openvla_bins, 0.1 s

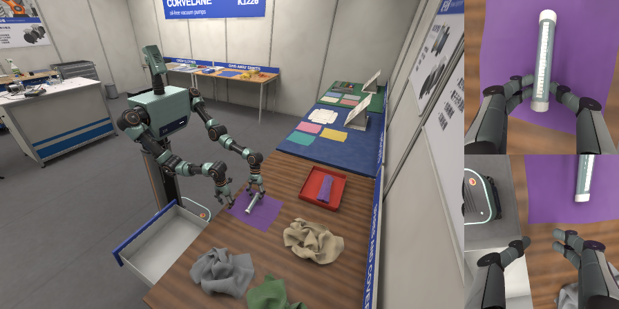R -35 268 1119, 14 83 54, 83 20 -53, 34, tips 0 -26 145, 12 25 146, -12 25 146. L 139 254 1225, 3 98 19, -85 -7 52, 22, tips 0 20 145, 12 -19 146, -12 -20 146. Base. Camera 1716, -2 -84 -55

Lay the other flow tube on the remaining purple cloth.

128 128 128 128 128 128 69 128 128 128 128 128 128 128 128 128 128 130 129 128 128 128 15 128 128 128 128 128 128 128 128 128 128 128 128
